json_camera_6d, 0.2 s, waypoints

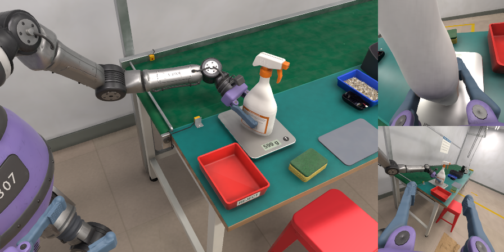R -167 152 517, 56 -54 63, 83 37 -42, 100. L 216 -29 1020, 70 70 -14, -65 54 -54, 56. Camera 766, -2 -71 -70
{"right": {"position": [-0.167, 0.152, 0.517], "rotation": [0.012, -0.757, -0.653, 0.827, 0.375, -0.418], "gripper": 0.100}, "left": {"position": [0.216, -0.029, 1.020], "rotation": [0.302, -0.463, -0.833, -0.650, 0.539, -0.535], "gripper": 0.056}}

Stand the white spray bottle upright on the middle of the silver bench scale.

{"right": {"position": [-0.168, 0.152, 0.516], "rotation": [0.012, -0.757, -0.653, 0.827, 0.374, -0.419], "gripper": 0.100}, "left": {"position": [0.216, -0.029, 1.020], "rotation": [0.305, -0.457, -0.835, -0.653, 0.538, -0.533], "gripper": 0.093}}
